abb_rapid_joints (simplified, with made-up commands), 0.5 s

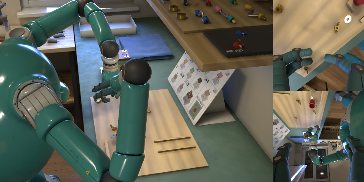R joints 41 67 39 128 132 -102 -105, 302 -243 332, 8 76 -64, -100 10 -1, 126, tips 0 -75 146, 12 74 147, -12 74 147. L joints 123 49 -94 120 -81 72 -58, 379 46 104, -1 1 -100, -88 -47 0, 25, tips 0 21 130, 12 -21 131, -12 -20 131. Torso joints 416. Base. Camera -23 -1096 877, 35 78 -52, 91 -42 0
T_ROB_R: MoveAbsJ [41.4,66.6,39.2,127.9,131.6,-101.6,-105.0], v10, fine, tool0;
T_ROB_R: g_MoveTo 126.1;
T_ROB_R: Set_thumb [0.0,-74.9,145.6];
T_ROB_R: Set_index [11.5,73.7,146.7];
T_ROB_R: Set_middle [-11.5,73.7,146.7];
T_ROB_L: MoveAbsJ [122.8,49.4,-93.9,120.4,-81.2,71.5,-58.0], v10, fine, tool0;
T_ROB_L: g_MoveTo 24.6;
T_ROB_L: Set_thumb [0.0,21.4,129.7];
T_ROB_L: Set_index [11.5,-20.6,130.6];
T_ROB_L: Set_middle [-11.5,-20.0,131.1];
Set_torso [415.9];
Set_base [0.0,0.0,0.0];

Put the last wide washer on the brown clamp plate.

T_ROB_R: MoveAbsJ [41.4,66.6,39.1,127.9,131.6,-101.5,-105.0], v10, fine, tool0;
T_ROB_R: Set_index [11.5,73.6,146.8];
T_ROB_R: Set_middle [-11.5,73.6,146.8];
T_ROB_L: MoveAbsJ [121.6,29.5,-91.3,111.0,-84.3,71.7,-73.5], v300, fine, tool0;
T_ROB_L: g_MoveTo 24.2;
T_ROB_L: Set_thumb [0.0,21.3,129.4];
T_ROB_L: Set_index [11.5,-20.7,130.5];
T_ROB_L: Set_middle [-11.5,-20.2,131.0];
